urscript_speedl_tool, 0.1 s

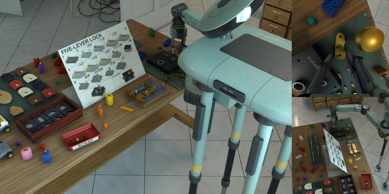R 180 1120 1830, 0 100 0, 97 0 25, 42. Base. Camera 1960, 0 63 78, 100 0 0

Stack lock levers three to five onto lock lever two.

speedl(in_tool([-0.004, -0.002, 0.037, 0.00, 0.00, 0.00]), a=5)
rq_move(167)
set_base([0.000, 0.000, 0.00])
